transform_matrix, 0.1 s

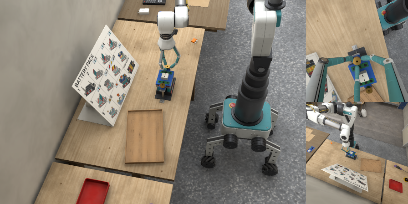R 476 125 902, 0 0 -100, -59 81 0, 27, tips 0 -19 198, 17 10 199, -17 10 199. Base. Camera 269 1323 2176, 15 -60 -79, -98 -17 -6
matrix: -0.809 -0.588 -0.003 0.476 -0.588 0.809 0.003 0.125 0.001 0.004 -1.000 0.902; gripper: 0.027; thumb: 0.000 -0.019 0.198; index: 0.017 0.010 0.199; middle: -0.017 0.010 0.199
base: 0.000 0.000 0.000

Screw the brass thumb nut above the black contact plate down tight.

matrix: -0.258 -0.966 -0.006 0.475 -0.966 0.258 0.000 0.126 0.001 0.006 -1.000 0.902; gripper: 0.028; thumb: 0.000 -0.020 0.199; index: 0.018 0.010 0.200; middle: -0.018 0.010 0.200
